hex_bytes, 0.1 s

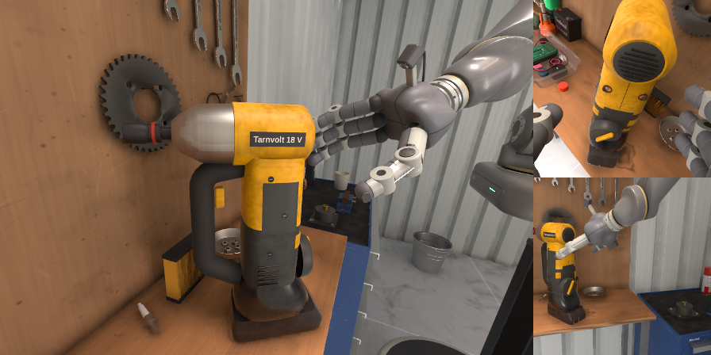R 109 78 349, -84 52 -18, -31 -17 93, 131, tips 0 -78 176, 30 76 178, 0 76 179, -30 76 178. Camera 366, 1 30 95, 100 -4 0

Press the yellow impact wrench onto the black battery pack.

8C78237E18037CE8BE23C800800800800800800800800800800800800
